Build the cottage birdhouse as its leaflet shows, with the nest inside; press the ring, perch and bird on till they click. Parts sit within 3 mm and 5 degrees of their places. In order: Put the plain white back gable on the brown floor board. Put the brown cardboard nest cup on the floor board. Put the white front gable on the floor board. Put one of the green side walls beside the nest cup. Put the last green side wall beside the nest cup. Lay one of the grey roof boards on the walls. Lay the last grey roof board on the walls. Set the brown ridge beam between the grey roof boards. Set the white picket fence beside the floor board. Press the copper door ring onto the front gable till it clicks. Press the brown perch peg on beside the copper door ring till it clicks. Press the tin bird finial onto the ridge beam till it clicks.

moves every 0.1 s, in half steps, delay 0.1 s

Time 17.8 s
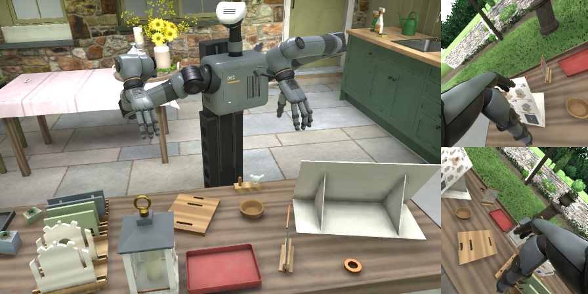C528 R435619517500600500546500411096t517487622i529606624m506607625r482607621e398632598 L555619518499600500455499590096t517513622i529394623m506393625r482393621e612573598

hold
R500496500 L500496500
R500486500e500486500 L500486500e500486500
R500470500e501470501 L500472500e500470500
R501458501e500458500 L501458501e500458500
R500450503e499454496 L500450503e499456501
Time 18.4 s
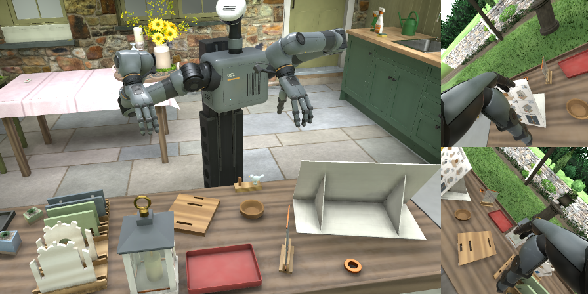C528 R435615516500600500546500411096t517487622i529606624m506607625r482607621e398629598 L555614517499600500455499590096t517513622i529394623m506393625r482393621e612570599

R499450501e499456496 L500450500e499458501
R500456500e500458497 L500456500e500460500
R501462499e500460500 L500460500e500460500
R500462500e500462500 L500462500e500460500
R500460500e500462500 L500462500e500460500
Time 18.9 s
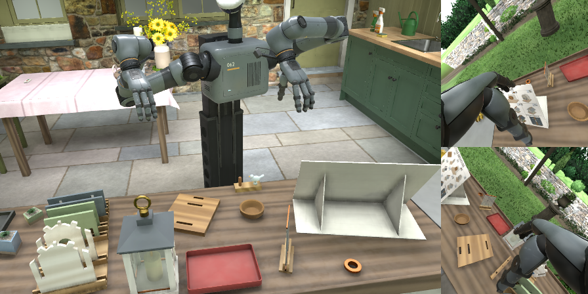C528 R435602516500600500546500411096t517487622i529606624m506607625r482607621e398617597 L555602517499600501455499589096t517513622i529394623m506393625r482393621e612558599

R501458501e500460500 L499458501e500460500
R501462501e501460501 L499460501e500460500
R500460500e500460503 L500460500e500460500
R500460500e500460500 L500460500e500460500
R500462500e501462501 L501464501e500462500
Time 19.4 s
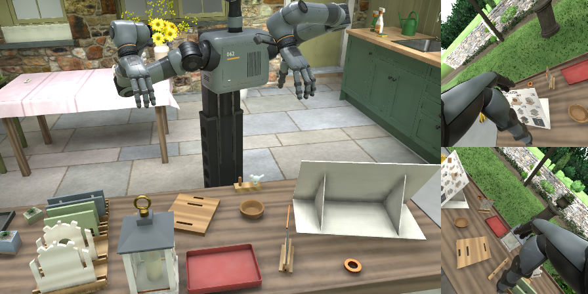C528 R435591516500600500546500411096t517487622i529606624m506607625r482607621e398606597 L555590517499600500455499590096t517513622i529394623m506393625r482393621e612547599

R500472500e501466507 L501472501e503464500
R500486500e501480507 Le501478499
L500496500
R500500500
hold
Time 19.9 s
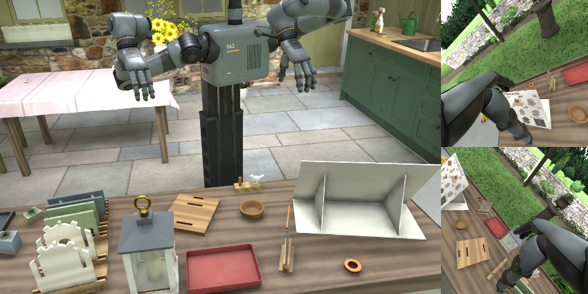C528 R435587517500600500546500411096t517487622i529606624m506607625r482607621e398599598 L555586518499600500455499590096t517513622i529394623m506393625r482393621e612540598

hold
hold
B500500502
B500500507
B500500515
B500500523
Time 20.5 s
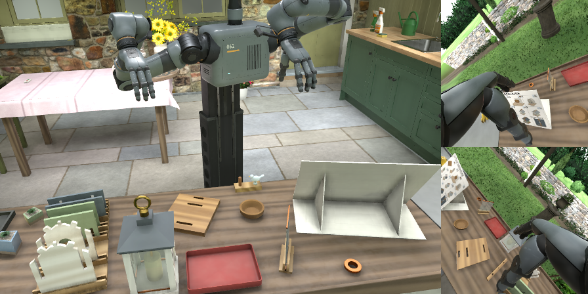C528 R435586516500600500546500411096t517487622i529606624m506607625r482607621e399599597 L555586518499600500455499589096t517513622i529394623m506393625r482393621e613540599

B500500529
R506498500 L504500502 B500500535
L504500502 B500500541
B500500546
B500500551
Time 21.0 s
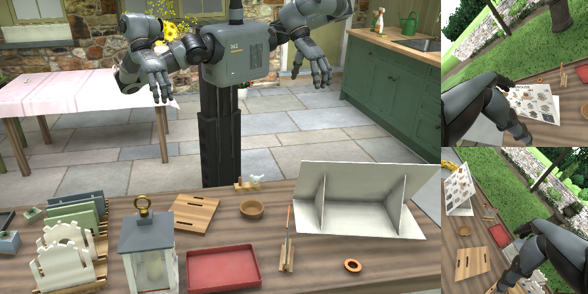C528 R451586508500600500556500417096t517487622i529606623m506607625r482607621e405599585 L570586524499600500445499583096t517513622i529394623m506393625r482393621e617540612

B500500557
L501500501 B500500562
B500500567
R503500500 B500500571
B500500575
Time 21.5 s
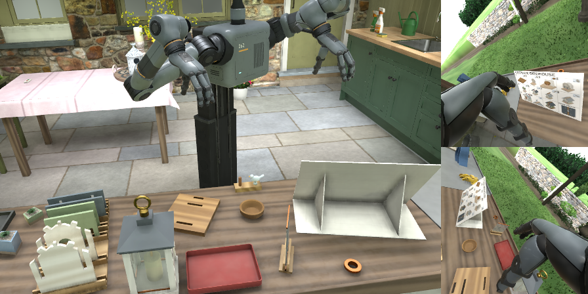C528 R482586499500600500573500432096t517487622i529606623m506607625r482607621e421599563 L595586541499600500428499569096t517513622i529394623m506393625r482393621e622540636

R501498501 L501498501 B500500577
B500500580
B500500582
L500500503 B500500584
B500500585
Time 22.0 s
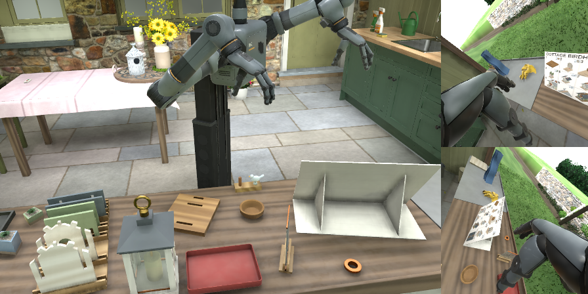C528 R526586497500600500590500456096t517487622i529606623m506607625r482607621e448599541 L622586570499600500411499545096t517513622i529394623m506393625r482393621e619540669

B500500585
B500500585
B500500585
B500500584
B500500581
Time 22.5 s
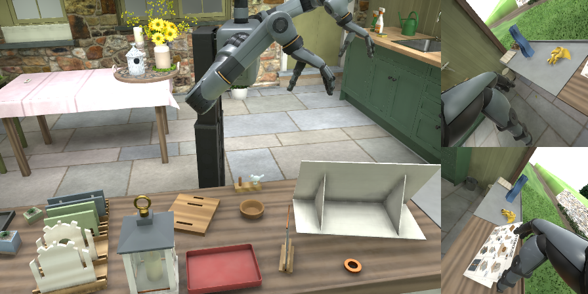C528 R572586510500600500599500486096t517487622i529606623m506607625r482607621e484599527 L639586610499600500401499515096t517513622i529394623m506393625r482393621e606540703

B500500579
B500500576
B500500573
B500500569
B500500565
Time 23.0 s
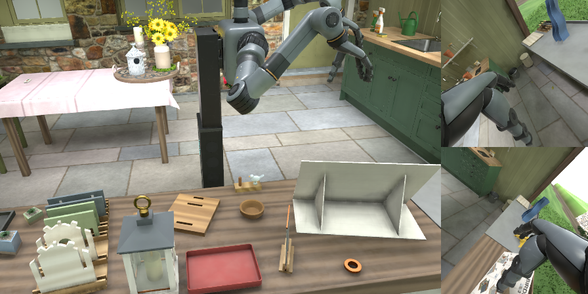C528 R608586534500600500599500516096t517487622i529606623m506607625r482607621e519599524 L644586649499600499401499485096t517513622i529394623m506393625r482393621e584540729

B500500559
R499500499 B500500554
B500500548
L500498497 B500500543
R499500499 B500500537
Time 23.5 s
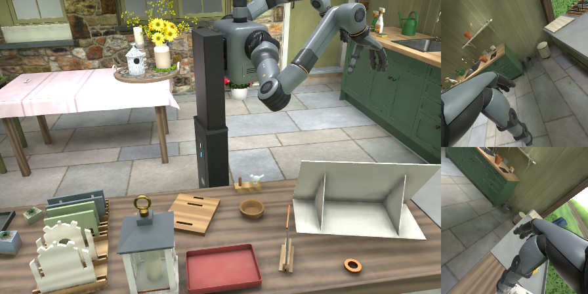C528 R630586559500600500593500537096t517487622i529606623m506607625r482607621e545599530 L639586679499600499407499464096t517513622i529394623m506393625r482393621e564540743

R499500499 B500500531
B500500524
R499500499 L499500499 B500500517
R497500497 L500500497 B500500510
hold
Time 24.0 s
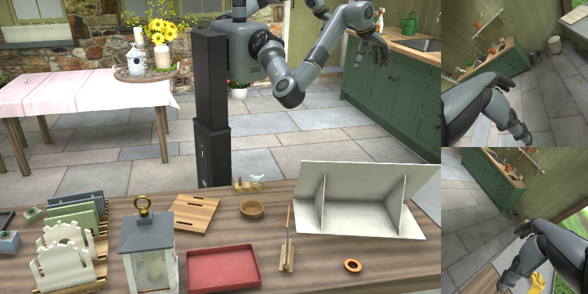C528 R638586572500600500588500547096t517487622i529606623m506607625r482607621e557599534 L635586693500600499411499454096t517513622i529394623m506393625r482393621e553540748

L500500497
hold
hold
hold
hold
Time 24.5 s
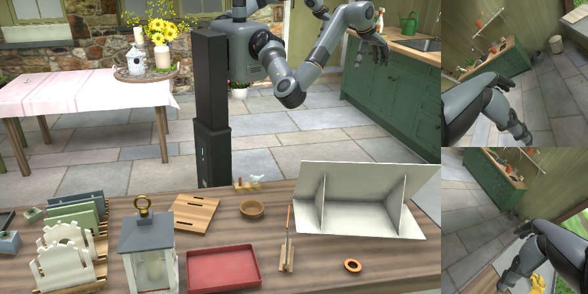C528 R638587573500600500588500548096t517487622i529606623m506607625r482607621e558599535 L635586693500600499412499453096t517513622i529394623m506393625r482393621e552540748

B496500495
B490500485
B482500473
R490498493 L493496493 B475501462
R489498491 B469501452
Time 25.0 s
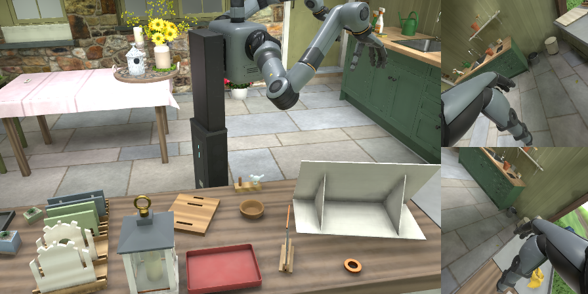C528 R630587564500600500590501543096t517487622i529606623m506607625r482607621e550599531 L633586685499600499409499458096t517513622i529394623m506393625r482393621e553540745

L492496491 B463502444
B458502438
R497498500 B454503432
R494498500 B451503428
L496498501 B448504423
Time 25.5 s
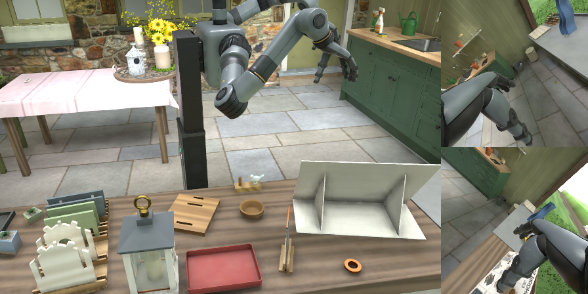C528 R587587529500600500598500521096t517487622i529606623m506607625r482607621e505599517 L618586646499600500402499480096t517513622i529394623m506393625r482393621e554540725

B447504422
B446504421
B447504423
B449504426
B452504431
